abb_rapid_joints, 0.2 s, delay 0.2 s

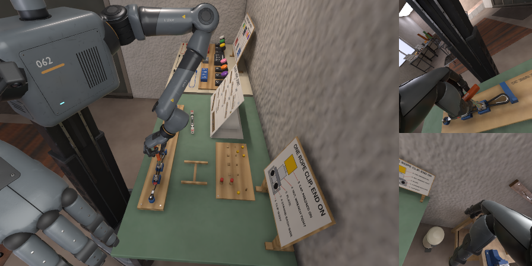R joints 26 51 8 138 55 -115 40, 477 -283 532, 0 0 -100, 100 0 0, 96, tips 17 -13 122, 29 106 123, 6 107 125, -18 107 121. L joints 84 56 -128 131 106 -27 -85, 239 129 133, 1 0 -100, 81 59 0, 18, tips 18 -30 122, 26 -69 125, 6 -61 122, -13 -41 62. Torso joints 863. Base. Camera 671 -299 794, -34 65 -68, 88 47 2
T_ROB_R: MoveAbsJ [26.4,50.9,7.6,137.7,55.1,-114.8,40.2], vmax, fine, tool0;
T_ROB_R: g_MoveTo 96.0;
T_ROB_R: Set_thumb [16.8,-12.7,121.9];
T_ROB_R: Set_index [29.1,106.0,123.5];
T_ROB_R: Set_middle [5.6,107.0,124.6];
T_ROB_R: Set_ring [-18.0,106.8,121.1];
T_ROB_L: MoveAbsJ [84.2,56.0,-128.2,131.2,106.2,-27.0,-84.5], vmax, fine, tool0;
T_ROB_L: g_MoveTo 18.1;
T_ROB_L: Set_thumb [17.6,-30.5,122.3];
T_ROB_L: Set_index [25.5,-69.1,124.6];
T_ROB_L: Set_middle [5.6,-61.1,122.2];
T_ROB_L: Set_ring [-13.2,-40.7,62.1];
Set_torso [863.2];
Set_base [0.0,0.0,0.0];

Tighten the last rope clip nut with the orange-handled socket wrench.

T_ROB_R: MoveAbsJ [26.1,50.9,7.5,137.8,54.9,-114.6,40.1], vmax, fine, tool0;
T_ROB_L: MoveAbsJ [84.5,57.9,-131.2,132.5,103.6,-19.9,-77.2], vmax, fine, tool0;
T_ROB_L: g_MoveTo 23.1;
T_ROB_L: Set_thumb [17.1,-27.7,122.7];
T_ROB_L: Set_index [25.7,-67.6,124.7];
T_ROB_L: Set_middle [5.6,-65.5,123.5];
T_ROB_L: Set_ring [-13.2,-40.7,64.9];
Set_torso [864.7];
Set_base [0.0,0.1,0.0];
